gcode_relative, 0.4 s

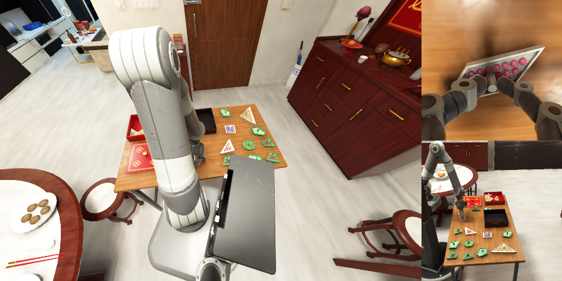R 162 -299 48, 9 3 -100, 93 34 9, 10, tips 0 -17 176, 30 125 157, 0 15 179, -30 124 157. Base. Head -76 53. Camera -42 85 812, 15 -58 -80, -97 -25 0

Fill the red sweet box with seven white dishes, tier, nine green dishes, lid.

G91 G1 X0.0 Y-0.4 Z15.5 A0.0 B0.0 C0.0 S0.0
M100 (thumb) 0.0 11.5 -4.0
M100 (index) 0.0 -11.3 8.8
M100 (middle) 0.0 -17.0 -7.1
M100 (ring) 0.0 -10.1 7.3
